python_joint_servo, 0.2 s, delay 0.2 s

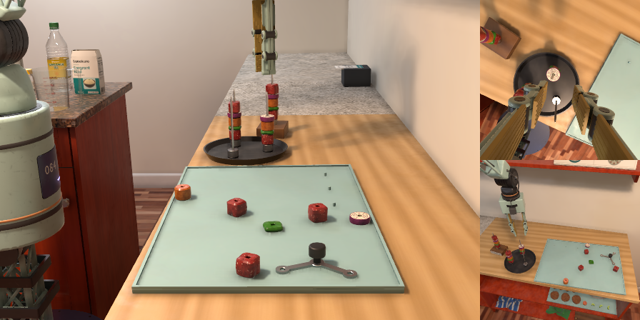R joints 1 25 110 0 44 -20, 717 -16 1117, 1 0 -100, 32 -95 1, 46. Torso joints 159. Base. Camera 744 -1412 1308, -7 95 -30, 100 6 -3
arm.servo_j([0.024, 0.442, 1.913, 0.000, 0.774, -0.348])
arm.gripper.move(0.046)
torso.move(0.159)
base.move(0.000, 0.000, 0.000)

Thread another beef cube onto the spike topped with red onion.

arm.servo_j([0.170, 0.464, 1.926, -0.003, 0.751, -0.613])
